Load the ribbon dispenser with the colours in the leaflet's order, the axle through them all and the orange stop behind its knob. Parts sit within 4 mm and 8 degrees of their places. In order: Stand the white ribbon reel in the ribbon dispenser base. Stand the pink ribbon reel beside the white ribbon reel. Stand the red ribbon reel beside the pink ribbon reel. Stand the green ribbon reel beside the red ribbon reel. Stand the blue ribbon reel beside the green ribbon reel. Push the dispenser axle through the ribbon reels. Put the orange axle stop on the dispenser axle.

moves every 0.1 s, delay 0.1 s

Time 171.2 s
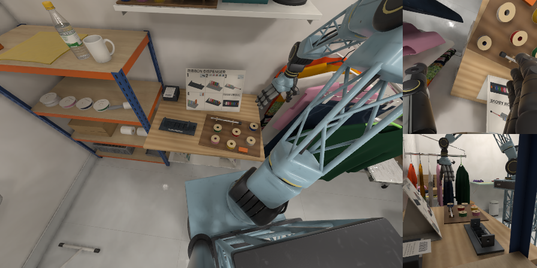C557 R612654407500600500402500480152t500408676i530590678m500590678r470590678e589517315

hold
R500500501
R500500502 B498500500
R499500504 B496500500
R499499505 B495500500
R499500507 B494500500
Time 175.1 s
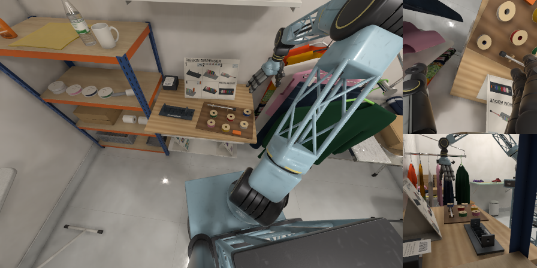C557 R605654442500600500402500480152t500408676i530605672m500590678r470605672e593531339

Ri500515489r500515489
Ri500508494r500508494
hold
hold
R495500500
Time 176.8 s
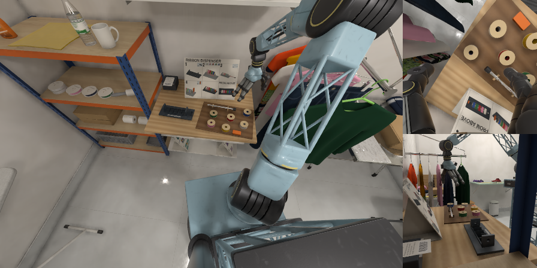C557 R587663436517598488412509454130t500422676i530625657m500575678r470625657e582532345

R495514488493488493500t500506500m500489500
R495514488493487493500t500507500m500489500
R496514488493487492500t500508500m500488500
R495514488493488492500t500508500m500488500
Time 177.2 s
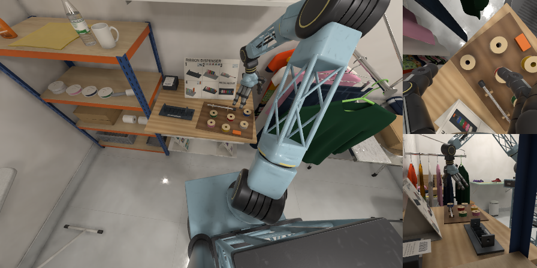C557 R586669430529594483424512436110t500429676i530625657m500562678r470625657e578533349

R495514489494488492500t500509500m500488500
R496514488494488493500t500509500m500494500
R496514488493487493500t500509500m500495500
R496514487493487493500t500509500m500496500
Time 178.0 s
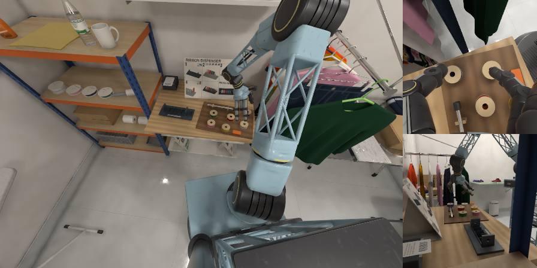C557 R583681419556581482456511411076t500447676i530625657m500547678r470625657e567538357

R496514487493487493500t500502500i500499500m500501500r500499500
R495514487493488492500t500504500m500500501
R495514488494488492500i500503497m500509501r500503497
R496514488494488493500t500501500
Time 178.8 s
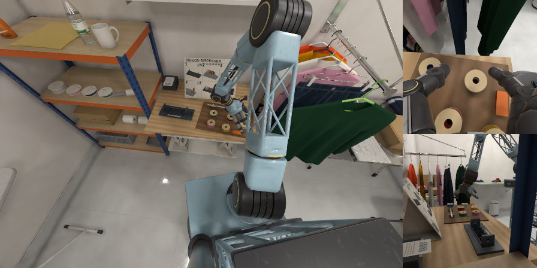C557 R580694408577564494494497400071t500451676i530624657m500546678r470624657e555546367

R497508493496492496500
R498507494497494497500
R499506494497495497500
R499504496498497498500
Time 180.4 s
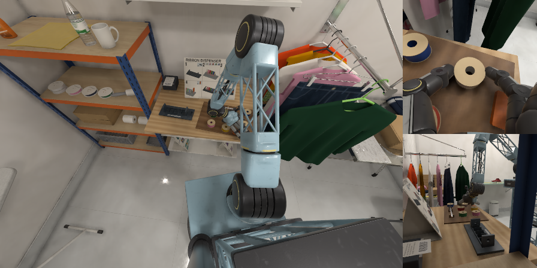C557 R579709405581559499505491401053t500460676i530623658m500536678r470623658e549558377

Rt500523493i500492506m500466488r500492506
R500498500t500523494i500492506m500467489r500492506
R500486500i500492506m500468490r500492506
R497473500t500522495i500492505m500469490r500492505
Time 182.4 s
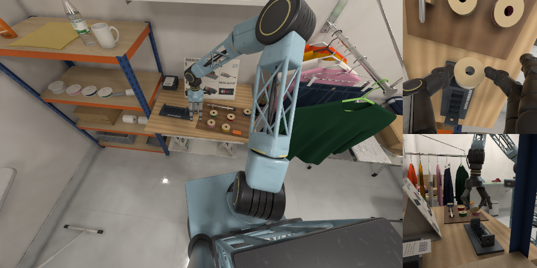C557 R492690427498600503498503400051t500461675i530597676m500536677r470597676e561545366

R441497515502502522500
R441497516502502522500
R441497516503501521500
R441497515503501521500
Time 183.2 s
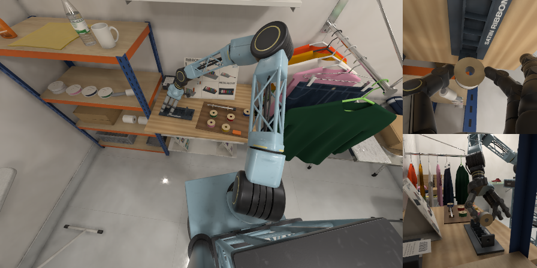C557 R443687438447584510491506401051t500461675i530597676m500536677r470597676e566567381

R492510502
R498504500500500502500
hold
hold
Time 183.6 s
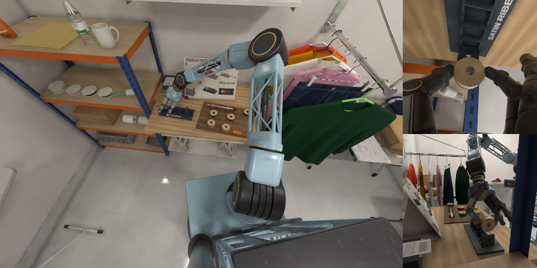C557 R440691439443581510491506401051t500461675i530597676m500536677r470597676e566572384

R500510501500501501500
R501520502500502501500
R501524503500502500500
R501521502
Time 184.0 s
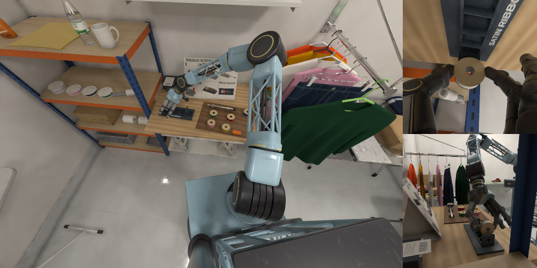C557 R440696440442581511489506401051t500461675i530597676m500536677r470597676e565575385

R500516500
R500512499t500515497m500478495
R500509499t500505499m500492499
R500508499t500499500m500500501
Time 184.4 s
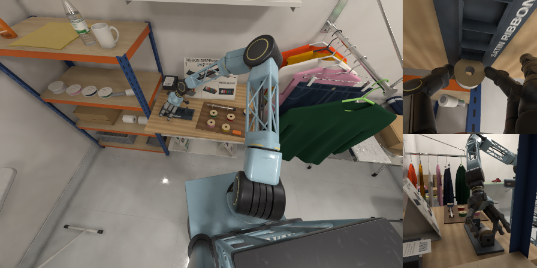C557 R440703440442581512489506401052t500461675i530597676m500536678r470597676e563579387

R500506500m500500499
Rt500499500m500500499
R501500500t500499500m500500499
Rt500497500m500502500
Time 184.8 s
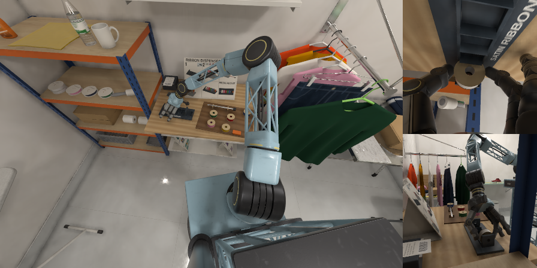C557 R440705440442581512488506401056t500459676i530597676m500538678r470597676e563580388

Rt500493500i500509495m500507500r500509495
R500500500t500491500i500516490m500510500r500516490
Rt500494500i500520487m500507500r500520487
Rt500497500i500516489r500516489
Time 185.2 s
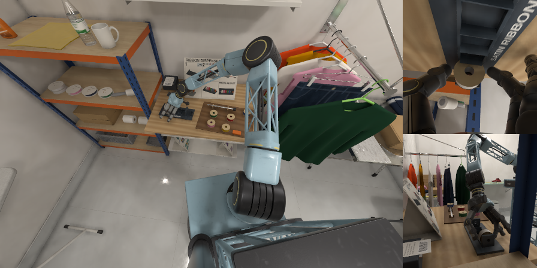C557 R440705440442581512488506401069t500453676i530607670m500545678r470607670e563580388

Ri500513490r500513490
R500493500
R500480500i500505496r500505496
R506467498500500497500i500503498r500503498
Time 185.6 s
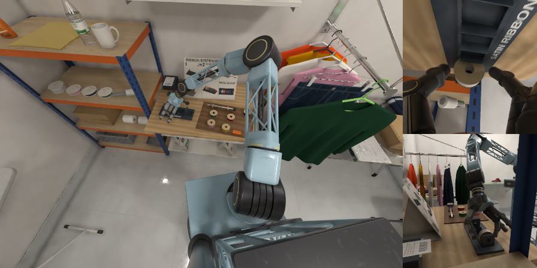C557 R440703440442581512488506401072t500451676i530622659m500546678r470622659e563579387

R515461494499499491500
R526470488499497484500
R537487483498496477500
R543500481498496473500i500501499r500501499
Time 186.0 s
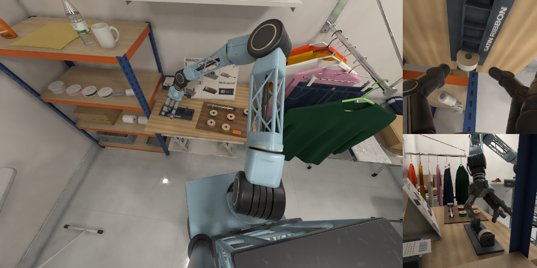C557 R449690437456589510492507401072t500451676i530623658m500546678r470623658e562565380

R545503481498496472500
R545504480498496471500i500502498r500502498
R546504480498496471500
R545505480498496470500
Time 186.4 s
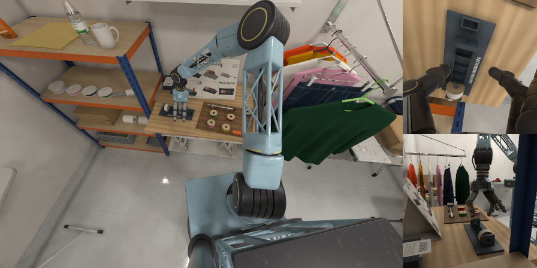C557 R469692428493600507502507400072t500451676i530623659m500546678r470623659e550551372

R545505480498496470500
R545505480499496471500
R545506480499496471500
R546506480499496470500
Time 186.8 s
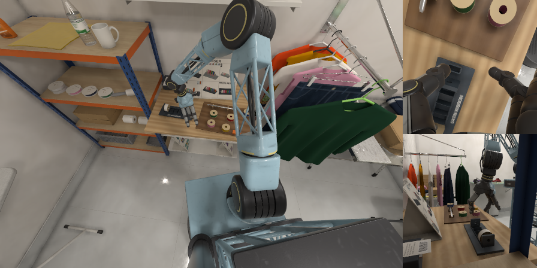C557 R490694420533594506510503401072t500451676i530623659m500546678r470623659e537547367

R545507480498496470500
R543507480498496472500
R540507481499496474500
R534506484499497477500e475519508
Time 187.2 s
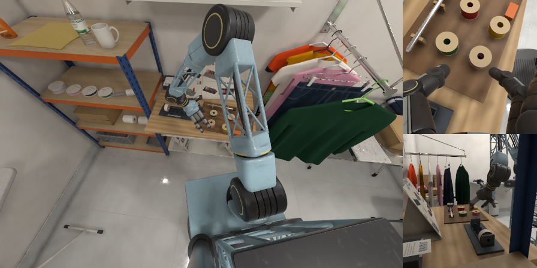C557 R510696412566575508517496401072t500451676i530623659m500546678r470623659e523551367

R525505488499498483500
R516503493500499489500
R507501497
R501501499500500498500
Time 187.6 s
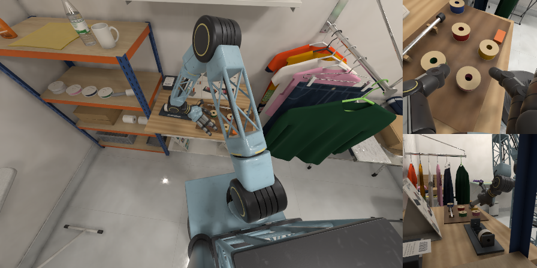C557 R520697408580559510518492402072t500451676i530623659m500546678r470623659e516556369

R500500500
hold
R500505500
R501514500
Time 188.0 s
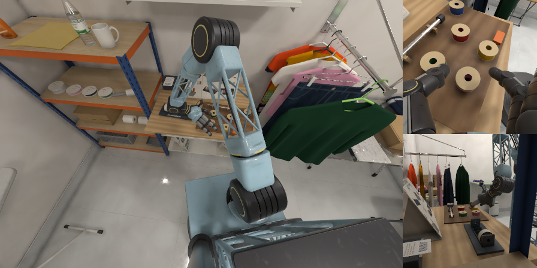C557 R520698408580559510518492402072t500451676i530623659m500546678r470623659e515557370

R501519501t500504500i500502498m500497500r500502498
R501518500t500507500m500493500
R501516500t500510500m500490500
R501515500t500507500m500494500
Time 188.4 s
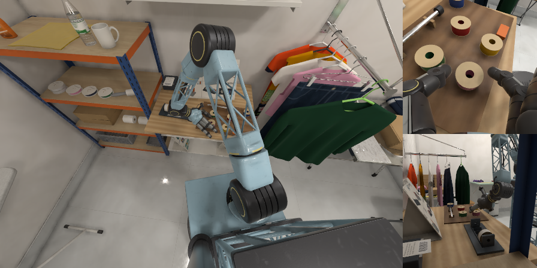C557 R520705408581558510518492402064t500455676i530622659m500542678r470622659e513562372

R500511500t500506499i500501499m500491499r500501499
R499505500t500514497i500498501m500479495r500498501
Rt500522494i500495504m500466489r500495504
Rt500524493i500493506m500465488r500493506
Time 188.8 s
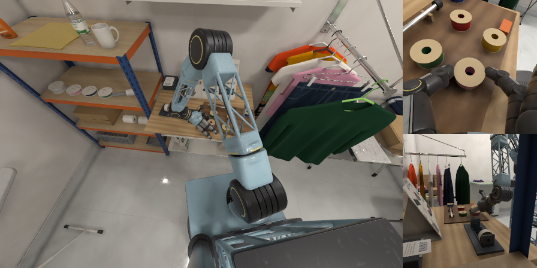C557 R520709408581558510518492402052t500461675i530619662m500536677r470619662e512565374

Rt500525493i500494504m500464488r500494504
R500493500t500524494i500495503m500465489r500495503
R500480500t500523494i500496503r500496503
R494470502500501504500i500493505m500466489r500493504
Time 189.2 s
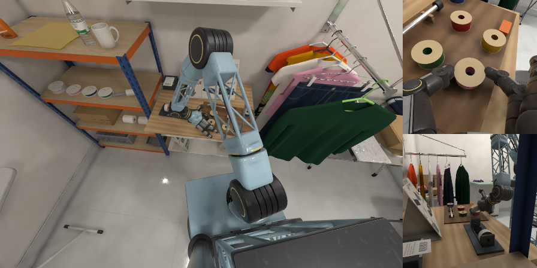C557 R520707408581558510518492402051t500462675i530610669m500536677r470610669e512565374

R483467507500502511500t500521495i500493504m500467489r500493504e524468485
R473473513501503519500i500499501r500497502
R465483518501504524500t500520495i500502499m500468490r500496502
R460490520501504527500i500499500r500496502
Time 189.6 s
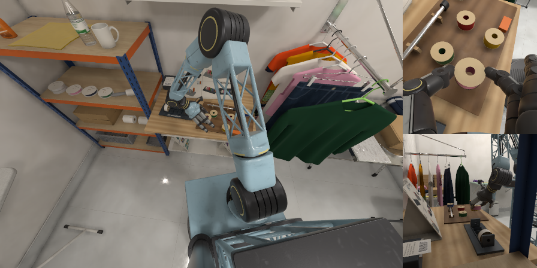C557 R511695412568573508516496401051t500462675i530606672m500536677r470605672e520552368

R459493520501504528500i500499500m500469490r500498501
R460493519501504528500i500501499r500497501
R459493520502504529500
R459494520502505529500
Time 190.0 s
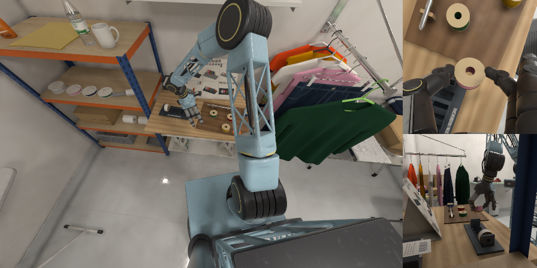C557 R489692421530595506510503401051t500462675i530602674m500536678r470599674e536545366

R460495519501505529500t500519495r500496501
R459495520501504529500e542509511
R459495520502504530500
R460495520502504530500
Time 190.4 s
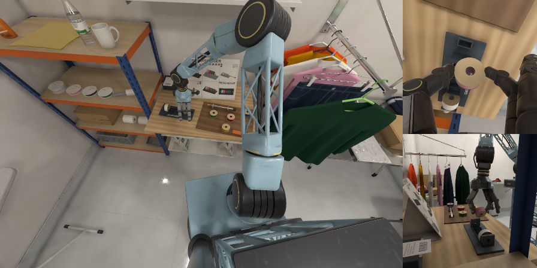C557 R473690428495600507501507400051t500462675i530603673m500536678r470595675e547547368

R459496519501504529500
R460497519501503528500
R464498517502503527500
R472502513502503522500
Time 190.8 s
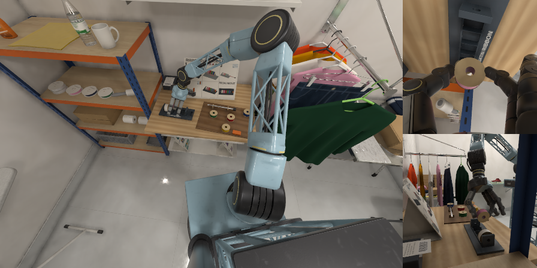C557 R455688435458590509493507400051t500462675i530603673m500536678r470595676e563557375

R483510508501502514500
R491512504500501508500
hold
R500502500
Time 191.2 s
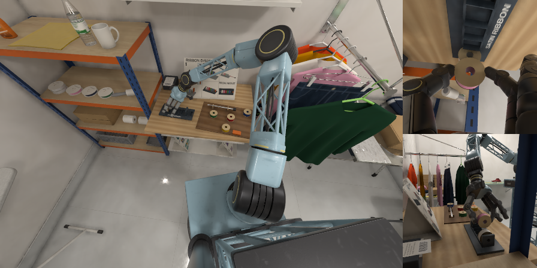C557 R448691438443581511489506401051t500462675i530603673m500536678r470595676e571569381

hold
hold
R501510500
R502519500
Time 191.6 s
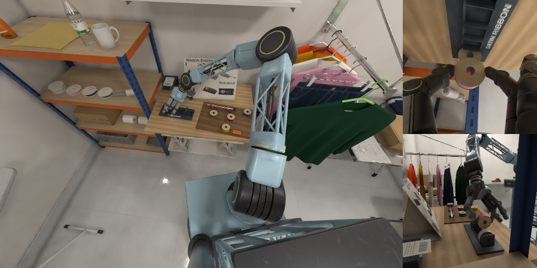C557 R448691439442581511489506401051t500462675i530603673m500536678r470595676e572571382

R502524500
R501522500
R500516499501501500500
R500512500t500515497i500504498m500477494r500499501
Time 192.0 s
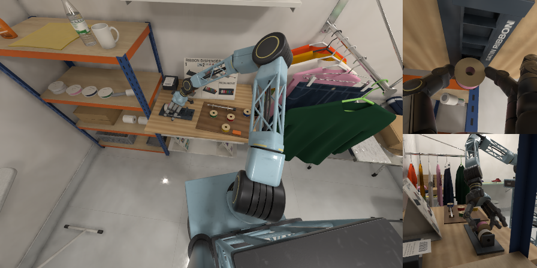C557 R448701439442581511489506401051t500462675i530603673m500536678r470595676e571576385

R500509500500500500500t500505499i500501499m500492498r500500501
R500509500t500499500i500500499m500500501r500500499
R501506500i500499501m500501500r500500499
Rt500499500i500496503
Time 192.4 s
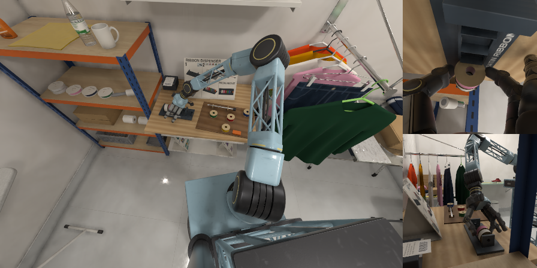C557 R448705438442581511489506401054t500461675i530603673m500538678r470595676e569578386

Rt500499500i500498502m500500499r500501500
R500500500t500497500i500502499m500502500r500504499
Rt500493500i500510493m500507500r500512494
Rt500491500i500513491m500509500r500519489
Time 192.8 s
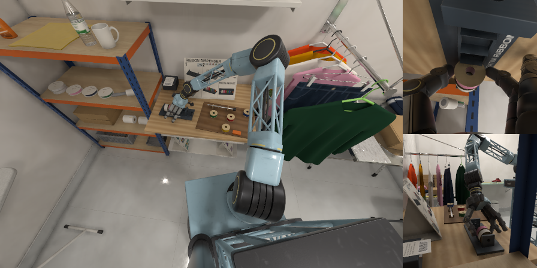C557 R448705438442581512488506401058t500459675i530603673m500540678r470597675e569578386

Rt500493500i500516488m500506500r500520488
Rt500496500r500517489
R500497500i500509493r500510492
R500484500i500505496r500506495
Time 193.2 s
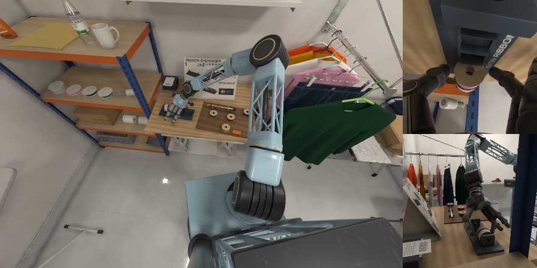C557 R448705438442581512488506401072t500452675i530616664m500546678r470620661e569578386

R503471500500499499500i500505496
R516464497502496494500
R533467494504492488500i500505496
R548479491506488482500i500505495
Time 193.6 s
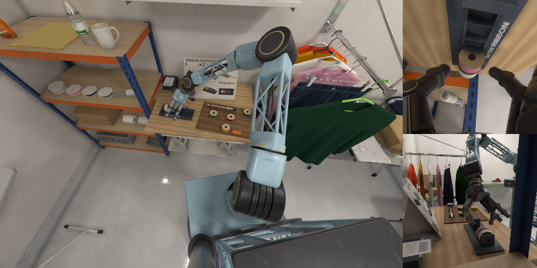C557 R453693438447584511493509401072t500451675i530620661m500546678r470625657e572571382

R558495490507486479500
R562504489508485477500i500504496
R564505489508485476500
R563504488507485476500
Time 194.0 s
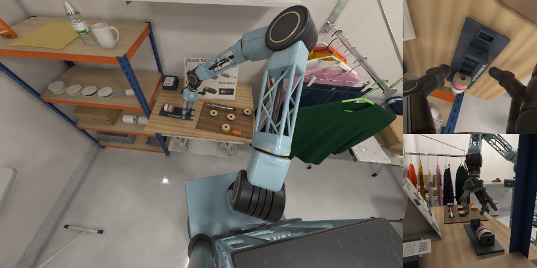C557 R478691434471595514518520404072t500451675i530621661m500546678r470624657e572555372

R563505488507485476500
R563506488508485476500i500505496
R563505488508486475500
R563505488508486475500
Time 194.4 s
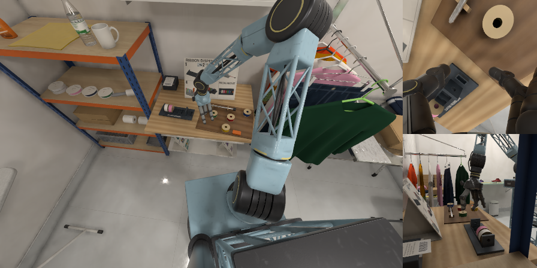C557 R506693429499597523546520413072t500451675i530623659m500546678r470624657e566542362

R563505488508486476500i500501499
R560505488508486477500
R555505489507487478500
R554506490507488479500e492501500
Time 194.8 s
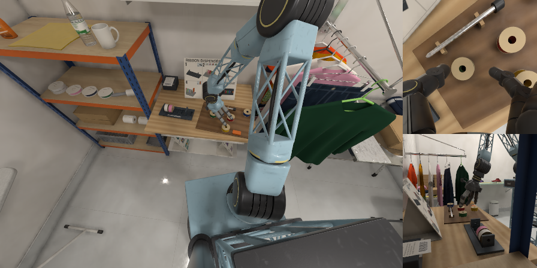C557 R533695425524590537568511428072t500451675i530625656m500546678r470624657e556534355

R555506490507488479500e500505505
R547505490507489482500e503507508
R534504493506492487500
R520503495503496492500
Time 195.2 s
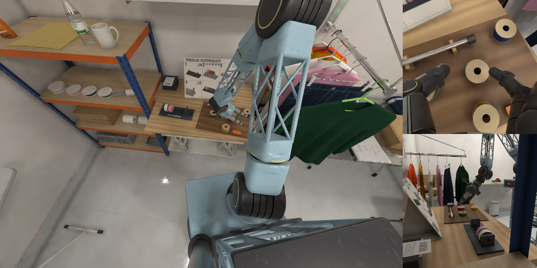C557 R554697422538577551581498442072t500451675i530625656m500546678r470624657e555534355

R509502498501499496500
hold
hold
R500501500
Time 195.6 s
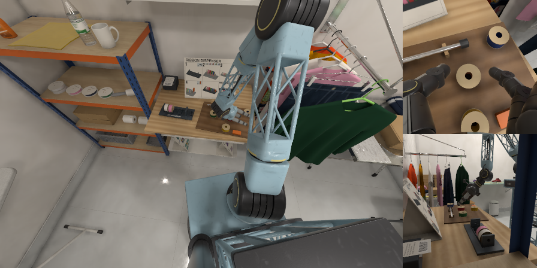C557 R558697421541574553582495443072t500451675i530625656m500546678r470624657e556536357

R499509499
R498518499t500502500m500498500
R499520500t500505500m500495500
R499517500t500509500m500491500
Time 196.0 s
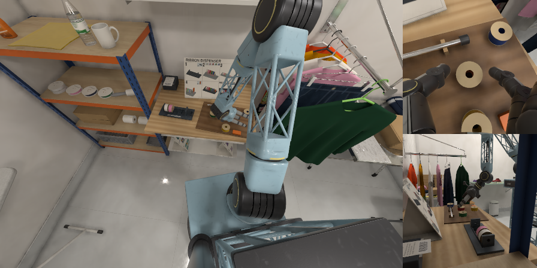C557 R557702421541575553582495443071t500452675i530625656m500546678r470624657e555539360

R500515499t500511500m500489500
R500514500t500503500i500499501m500496500
R500508500t500510499i500496504m500485497r500497502
R500502500t500518496i500493506m500473492r500494505
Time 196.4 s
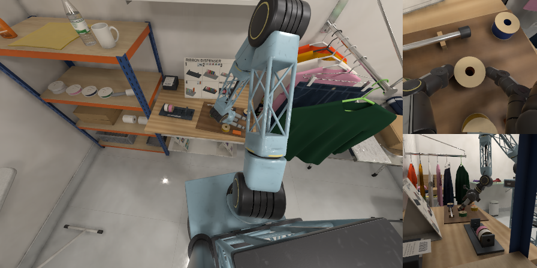C557 R557709421541574553582495443055t500459675i530625657m500538678r470624657e555545366

R500500500t500524494i500492507m500464488r500492507
Ri500490508m500466488r500492506
R500497500t500524493i500492506m500466489r500492506
R500485500t500523494i500493505m500468490r500492506e502488489
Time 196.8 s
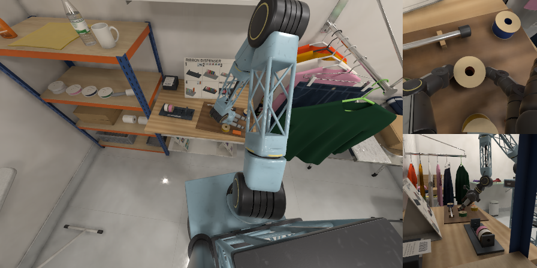C557 R557709421541574553582495443051t500461675i530615666m500535677r470615665e555545366

R498473500500500501500t500522494r500492505
R485469502497504507500i500497502m500469490r500492505
R469472506494508513500t500521495i500497502m500469491
R459481509492511517500i500497502m500470491r500494503e503482479
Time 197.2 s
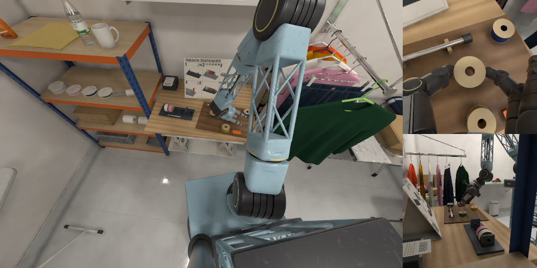C557 R553698421538578549580499440051t500461675i530609670m500535677r470606671e555537358

R457490509492512519500r500494503e518494492
R457495509491512520500e521501499
R456496509491511521500t500520495m500470491r500495503e520504503
R453496509491511521500m500471491r500495502e524509507
